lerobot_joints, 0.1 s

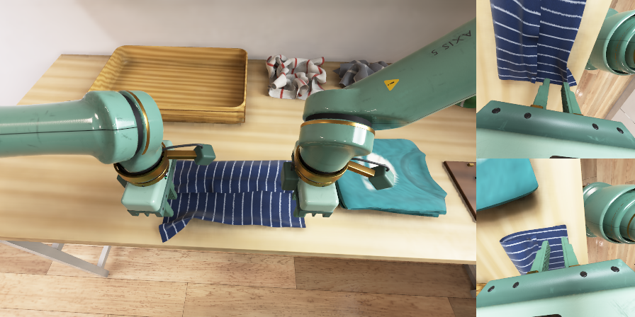R joints 134 19 -132 128 -98 58 -10, 384 -101 836, 0 -1 -100, -100 0 0, 24. L joints 85 42 -81 135 117 -119 41, 372 143 836, 1 -1 -100, -100 0 -1, 24. Torso joints 216. Base. Head 3 54. Camera 194 4 1238, 58 3 -81, 5 -100 0
{"right_j1.pos": 134.3, "right_j2.pos": 18.7, "right_j3.pos": -132.0, "right_j4.pos": 127.9, "right_j5.pos": -97.6, "right_j6.pos": 57.9, "right_j7.pos": -10.3, "right_grip.pos": 22, "left_j1.pos": 84.7, "left_j2.pos": 42.4, "left_j3.pos": -80.7, "left_j4.pos": 134.5, "left_j5.pos": 117.5, "left_j6.pos": -119.3, "left_j7.pos": 40.8, "left_grip.pos": 22, "t1.pos": 215.7, "forward.pos": 0.0, "left.pos": 0.0, "turn_left.pos": 0.0, "pan.pos": 2.9, "tilt.pos": 54.4}

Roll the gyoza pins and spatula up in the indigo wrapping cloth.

{"right_j1.pos": 133.5, "right_j2.pos": 18.0, "right_j3.pos": -132.2, "right_j4.pos": 128.2, "right_j5.pos": -98.8, "right_j6.pos": 57.4, "right_j7.pos": -8.3, "right_grip.pos": 22, "left_j1.pos": 84.1, "left_j2.pos": 42.8, "left_j3.pos": -81.5, "left_j4.pos": 136.5, "left_j5.pos": 116.3, "left_j6.pos": -119.0, "left_j7.pos": 42.2, "left_grip.pos": 22, "t1.pos": 215.7, "forward.pos": 0.2, "left.pos": 0.2, "turn_left.pos": 0.0, "pan.pos": 2.9, "tilt.pos": 54.4}
